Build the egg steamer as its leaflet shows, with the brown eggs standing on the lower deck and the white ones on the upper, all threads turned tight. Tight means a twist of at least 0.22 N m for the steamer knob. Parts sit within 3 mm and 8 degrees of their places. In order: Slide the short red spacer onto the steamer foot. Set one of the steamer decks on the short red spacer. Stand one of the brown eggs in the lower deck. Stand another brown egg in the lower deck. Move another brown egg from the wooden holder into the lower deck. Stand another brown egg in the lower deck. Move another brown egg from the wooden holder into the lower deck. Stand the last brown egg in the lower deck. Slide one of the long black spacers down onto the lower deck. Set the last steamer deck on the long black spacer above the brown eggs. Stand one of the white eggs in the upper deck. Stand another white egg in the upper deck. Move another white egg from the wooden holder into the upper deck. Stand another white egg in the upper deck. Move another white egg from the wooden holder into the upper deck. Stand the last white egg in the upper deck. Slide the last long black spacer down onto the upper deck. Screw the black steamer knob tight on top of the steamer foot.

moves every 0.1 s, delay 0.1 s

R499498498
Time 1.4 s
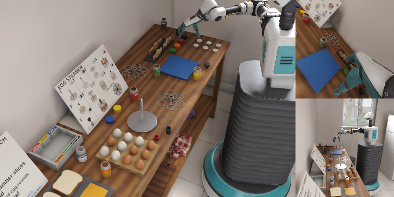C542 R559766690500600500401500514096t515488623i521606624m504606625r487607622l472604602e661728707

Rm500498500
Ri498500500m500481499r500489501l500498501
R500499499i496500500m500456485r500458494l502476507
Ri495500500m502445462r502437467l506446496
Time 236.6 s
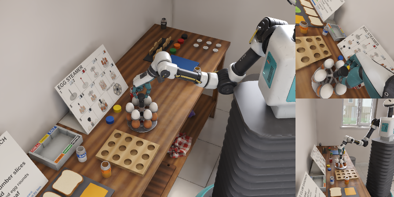C542 R488770556499600500400499493019t515524624i515571625m506545562r490543556l478541551e588743549

R502499499
R501500499
hold
R501501499
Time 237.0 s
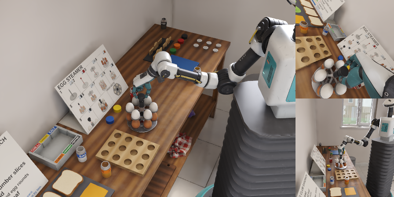C542 R488770556500600500400500493019t515525624i515571625m506545562r490543556l478541551e588743549

hold
R502499499
R503498498
R504499498
R504498498
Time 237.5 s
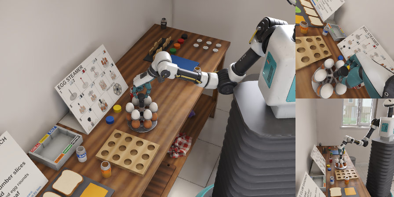C542 R488770556500600500400500493019t515525624i515572625m506545562r490543556l478541551e589743549

R502497497
R501498497t503511498
R501499498
R501500498
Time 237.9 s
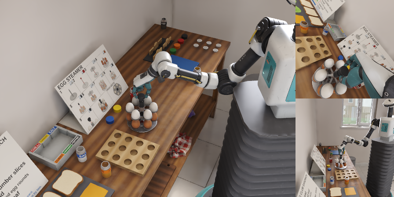C542 R488770555500600500400500494018t514525624i515572625m506545562r490543556l478541551e589743549

R500500498
R501501498
R502500497
R502499496
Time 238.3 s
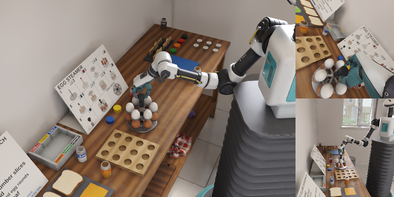C542 R488770555499600500400499494018t514525624i515572625m506545562r490543556l478541551e589743549

R500499497
hold
R501500498
hold
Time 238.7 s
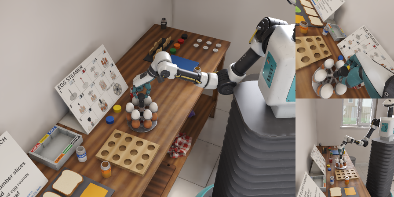C542 R488770555500600500400500494019t514524624i515571625m506545562r490543556l478541551e588743548

R501501498
R501500497
R500499496
R500499497
R500500498
hold
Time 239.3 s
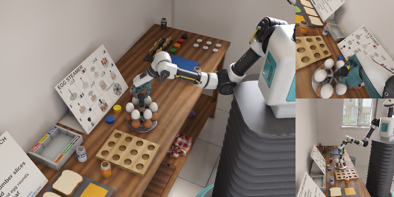C542 R488770555500600500400500494019t514524624i515571625m506545562r490543556l478541551e588743548

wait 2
R500499497
hold
R500499498
hold
R500500498
R500501498
R500500498t503514497
R499499497
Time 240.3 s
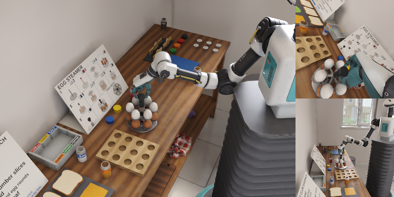C542 R488770555500600500400500494019t515524625i515570625m506545562r490543556l478541551e588742549

R499499498
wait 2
R500500499
R500501499
R500500498
R499499498
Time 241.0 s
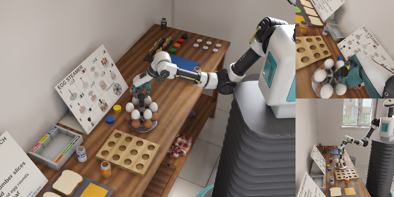C542 R488770556500600500400500493019t515523625i515570625m506545562r490543556l478541551e588742549

R499499499
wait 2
R500500499
hold
R499499499
R499498499
hold
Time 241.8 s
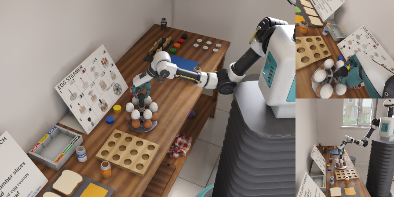C542 R488770556500600500400500493019t515523625i515570625m506545562r490543556l478541551e588742549

R500499499
R500500499
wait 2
R499499500
hold
R500499500
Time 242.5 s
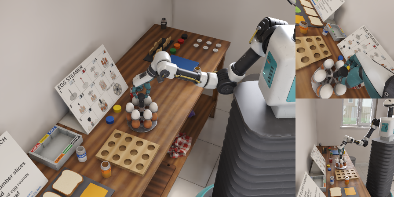C542 R488770556500600500400500493019t516523625i515570625m506545562r490543556l478541551e588742549

hold
R500500499
Rt500515496
R500500500
R499499501
hold
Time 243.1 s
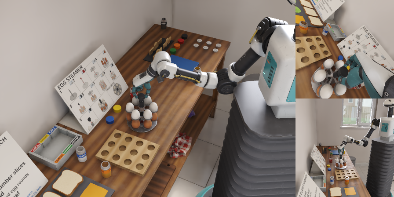C542 R488770556500600500400500493020t516523624i515570625m506545562r490543556l478541551e588742549

hold
R500499501500508500500
R500499501500517500500t501518496i502486497
R500499500501528500500t501519496
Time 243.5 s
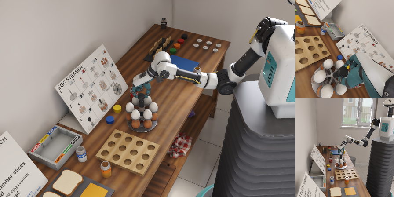C542 R488770556500600499400500502020t516523624i516569625m506545562r490543556l478541551e588742548

R500499500501538500500
R500499500501542500500i501485496
R499499500501544500500
R499500500501544500500
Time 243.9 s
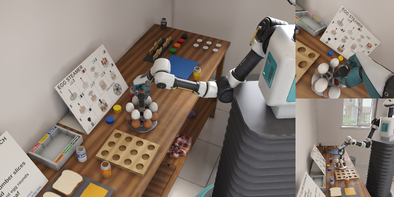C542 R488770556500600499420500561020t515523625i515569625m506545562r490543556l478541551e584743532

R500499500501543500500
R500499500501543500500
R500500500501543500500
R500499500501543499500
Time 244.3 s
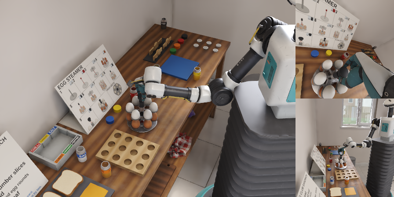C542 R487770556500600500465500594020t514522625i515569625m506545562r490543556l478541551e576739526

R500499500501542499500
R500499500501533500500
R500499500501521500500t503514497i501489498
R501499500500504500500t502505499i501496499
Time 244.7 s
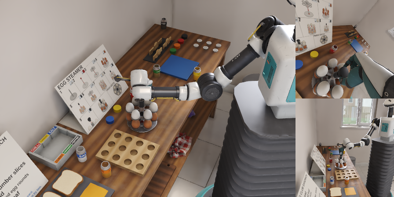C542 R487770556500600500518500598019t512523624i515569625m506545562r490543556l478541551e564729524

R501499500500488500500t501499500i500501500
R501499500500471500500t501497500i501503500
R500499499500458500500t500496500i500505500
R501499499500453500500t500496500i500505500m500499505r500498504l500499502
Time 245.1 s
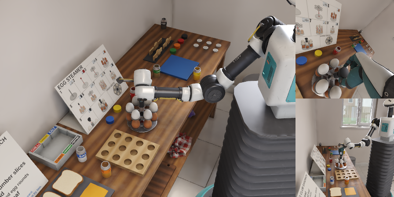C542 R487770556501600500491500600024t514519624i515571625m506545562r490543556l478541551e567732524

R502498499500452501500t501497500m500498507l500498505
R502498500500452501500t501499500m500499508r500498507l500499504
R501498500500452501500t501501500m500500506r500500504
R500498499500452501500m500500505r500500504l500500502
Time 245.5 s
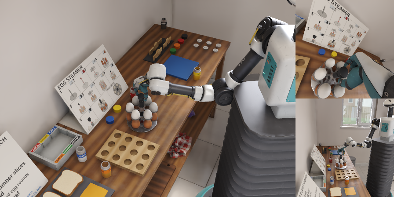C542 R487770556501600500428500569028t515517624i515576625m506544570r490541562l478540556e581741529

R500498499500453501500
R501497499500452501500r500500502
R501497499499452500500r500500502l501500502
R501498499499452500500
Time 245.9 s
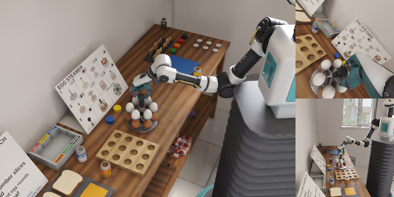C542 R487770556500600501400500495027t515518624i515576625m506543574r490541565l478540558e587742549

R500498499499452500500t500505500i500496500r500499501l501499502
R500498499499453500500
R500497499499455500500t500505500i500496500
R501497499499464500500t500504500i500496500
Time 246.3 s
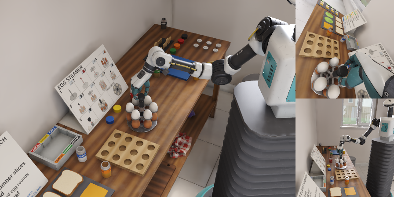C542 R487770556500600501427501432021t515522625i515573625m506543574r490540566l479539560e580735561

R501496498498477500500t500501500i500501500
R501497499499496500500t500506499i501495499m500500499r500500499l500500499
R501498499500513500500t501512497i502489498m500500497r500500497l500500498
R501498499500530500500t501517495i502484496l501500497
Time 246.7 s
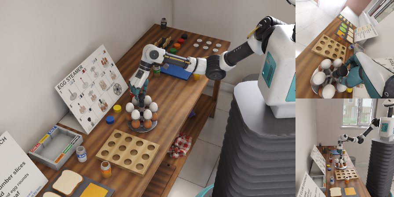C542 R487770556500600500437500422019t515523624i515572625m506543574r490540566l479539559e577732562

R501498499500542500500t502516496m500500497r500500497
R501498498500547500500t503517496i501484496m500500497r500500497l501501497
R501498498500548500500m500500497r500500497
R500498498501548501500m500500497r500500497l500500498
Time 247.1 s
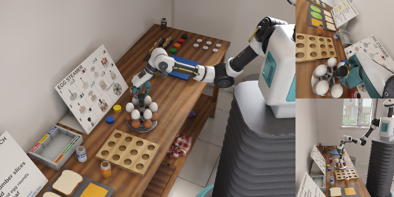C542 R488770557500600500404500473018t514524624i515570625m507544569r490540562l479539555e586739556

R500498498501548500500m500500497r500500497l500500498
R499498498501548500500
R499498498501548500500t504518496m500500497r500501498l500501498
R499498498501549500500
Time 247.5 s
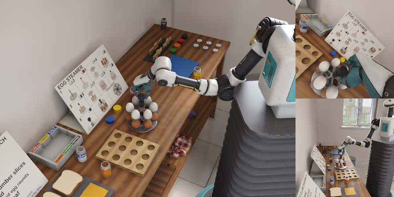C542 R488770557500600500409500542018t514523624i515569625m507544566r491540559l479540553e587744539

R498498498501549500500
R498498498501548500500i502486497m500501498r499501499l500501499
R498498499501548500500
R498498499501549500500
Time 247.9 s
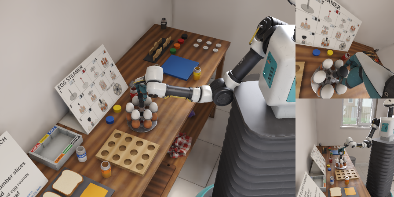C542 R488770556500600499460501592019t513523624i515569625m507544563r490541557l479541552e578739527

R497498499501546500500t507519496m500501500r500501499l500501499
R497498500501536500500
R498498500501522500500t506514497i502490498
R498498500500504500500t502505499i501496499
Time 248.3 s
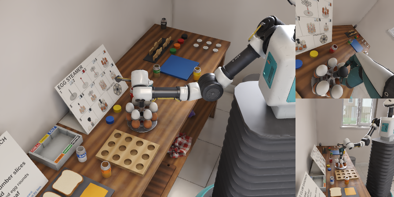C542 R488770556500600500518500598019t512523624i515569625m507545563r490542556l478542551e564729524

R498498501500488500500t500499500i500501500m500499500r500499501l500499501
R498498501500471500500t500497500i500503500
R499498499500458500500t501496500i500505500
R501498499500453500500t502496500i500505500m500499505r500500503l500500501
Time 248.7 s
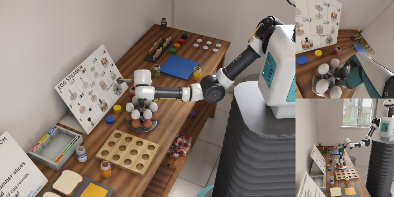C542 R487770556501600500491500600023t512520624i515572625m507544563r490541557l478541552e567732524

R503498499500452501500t503497500m500500506r500499504l501498505
R502498500500452501500t502499500m500500506
R501498499500453500500m500500506r500499505l500499503
R500498499500453500500m500499505r500500504l500500502
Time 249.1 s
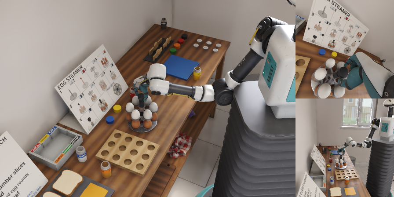C542 R487770556501600500428500569028t514517624i515576625m507544569r490540561l479539556e581741529

R501499499500453501500
R501499499499452501500m500500502r500500502l501500502
R501498499499451500500
R501498499499452500500t501501500r500500501l500500502
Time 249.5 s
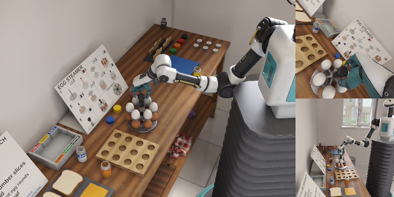C542 R487770556500600501400500504028t514517624i515576625m507543574r490540565l479539558e588743544

R501498499499453500500
R501498499499453500500l500500501
R500497499499455500500
R500497499499464500500
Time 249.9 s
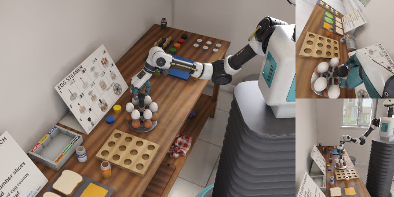C542 R487770556499600501427500432027t515517624i515576625m507543574r490540566l478539560e581735561

R501497499499476500500
R501498500499488499500
hold
hold
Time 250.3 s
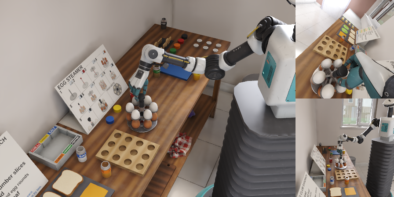C542 R487770556500600500444500417027t515517624i515576625m507543574r490540566l478539560e575731562

hold
R502498498t500505500i500495500
R502497497
Rt500505500
R502498498500502500500t500504500i500496500
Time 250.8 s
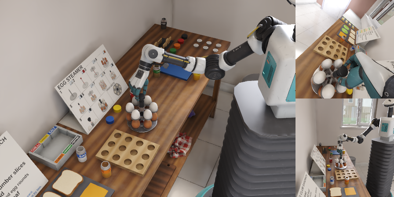C542 R487770556500600500444500417022t515521624i515573625m507543574r490540566l478539560e576731562

R502498499500508500500t500499500i500495500
R501498499500517500500t501504499i501496499
R501499499501531500500t502511498i502490498m500500497r500501498l501500498
R501499499501543500500t502518496i502485496r500500497
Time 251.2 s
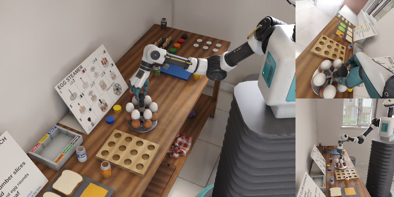C542 R488770556500600500434500425021t515521624i515571625m507543574r490540566l478539560e579733562

R502499499500549501500m500500497r500500497l501500497
R501499498500551501500t503518496i502484496m500500497r500500497
R501499498501551500500t503517496m500500497r500500497l501500497
R500499498501548500500m500500497r500500497
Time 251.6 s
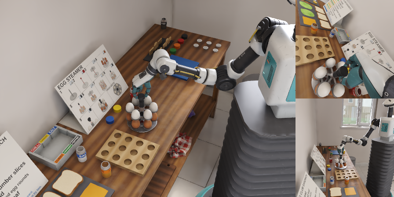C542 R488770556500600499401500486018t514524624i515570625m507544570r490540562l479539557e588742551

R500498498501536500500t504517496i501483496m500500497r500500497l500500498
R500498498501524500500m500500497r500500497l500500498
R500499499501518500500
R500498499500517500500i502484496m500500497r499501498l500501498
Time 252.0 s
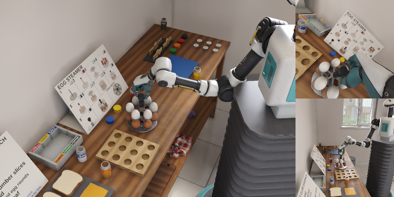C542 R488770556499600500408500539018t514523624i515570625m507544566r491540559l479539554e587744537

R500498498500517500500
R500499498501519499500
R500499498500531499500m500501499r500501499l500501499
R500499498500541500500
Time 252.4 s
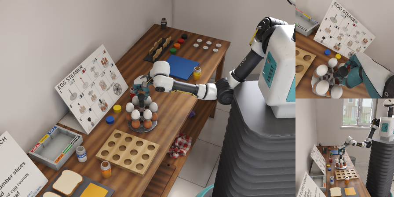C542 R488770556500600500422500562018t514523624i514570625m507544564r490541557l479540552e584743531

R500498498501535500500
R500498498501523499500t504517496r500502499l500501500
R500499499500518500500
R500498499500517500500
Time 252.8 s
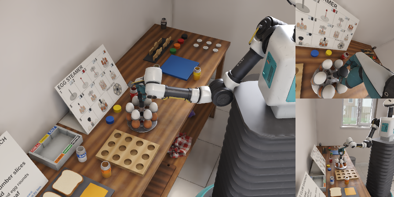C542 R488770556500600500463500593019t514523624i514570625m507545563r490542556l478542551e575738525

R500498499500517500500
R499499499500519499500
R499499499500531499500
R500499499500541500500
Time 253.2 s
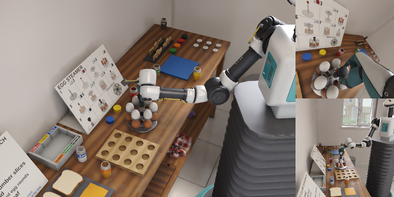C542 R488770556500600500486500599019t515523624i514570625m507545563r490543556l478542551e571735524

R500498499500536500500
R500498499500523499500t503513497i502488497
R500498499500504499500t501504499i501496499
R500498499500487500500t500499500i500501500
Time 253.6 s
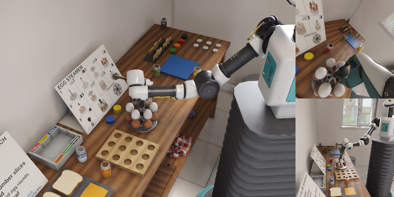C542 R488770556500600500534499594019t514523624i514570625m507545563r490543556l478542551e559725524

R500499499499469500500t500497500i500503500
R501499499499455500500t500495500i500504500
R502499499500450500500
R502498500501450501500m500499502r500499502l500499501
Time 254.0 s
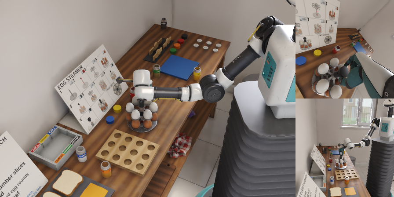C542 R487770556501600499493501600024t514520624i514574625m507545563r490543556l478542551e569733524

R501498500500450501500m500499506r500498504l501498503
R501498499500449500500t501499500i501501500r500497505l501498506
R501499499500449500500m500500506r500499506l500500504
R501499499500449501500m500500506l500500502
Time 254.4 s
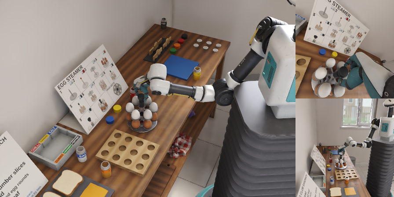C542 R488770556501600500426500568027t514518624i514576625m507543568r490541560l479540554e583742530

R500498499499449501500r500500504l500500502
R500498499499449500500
R501499500499449500500r500500502
R501498499499449500500t500505500i500495500l501499502
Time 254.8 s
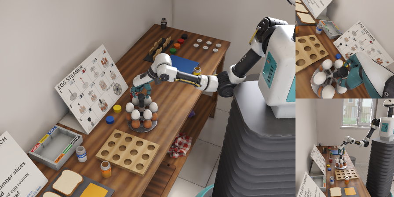C542 R488770556500600501400500497027t515517624i515576625m507543574r490540565l478540558e588743547

R501498499499449499500
R500498499499451499500
R500497500498463500500t500504500i500496500
R501497499498477500500t500499500i500495500
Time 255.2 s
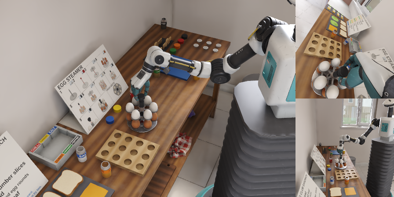C542 R488770556500600501429501430021t515521624i515572625m507543574r490540566l479539560e580735561

R502497499499496500500i499500500
R502498499500513499500t500506499i501494499r500500499l500500499
R502499500500531499500t501514497i502489497m500500497r500500497l500500498
R501499499500545500500t501518496i502483495l501500497
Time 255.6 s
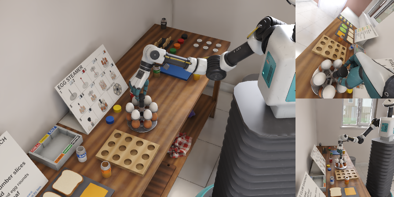C542 R488770556500600500437500422021t515521624i515571625m507543574r490540566l479539559e578733562

R501499499500550500500t502516497i502484496m500500497r500500497
R501498499500552500500t503516497i502483496m500500497r500500497l501501497
R501498499501552500500m500500497
R501499499501552500500m500500497r500500497l500500498
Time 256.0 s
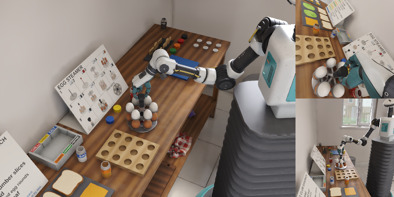C542 R488770556500600499402500482018t514523624i516570625m507543570r490540562l480539556e587741552

R501499499501551500500m500500497r500500497l500500498
R500499498501551499500
R500499498501551499500t503516496m500500497r500501497l500501498
R500499498501551500500
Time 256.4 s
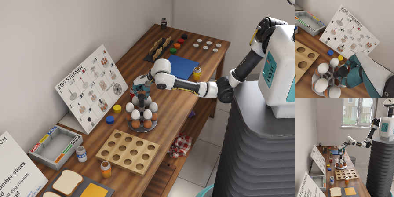C542 R488770556500600499417500556018t515523624i516570625m507544566r491540559l479540553e585743533

R500499498501552500500
R500499498501551499500m500501498r499501499l500501499
R500499499500552499500
R500499499500550499500
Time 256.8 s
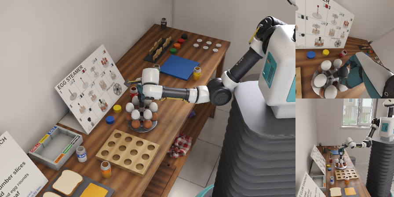C542 R488770556500600500479500598019t514523624i516569625m507544564r490541557l479541552e572736524

R500498499501538499500t505516496m500501500r500502499
R500498499501523499500t504512497i501488497r500501499
R500498499500504500500t501504499i500496499r500499500
R500498499499487500500t500499500i500501500m500499500
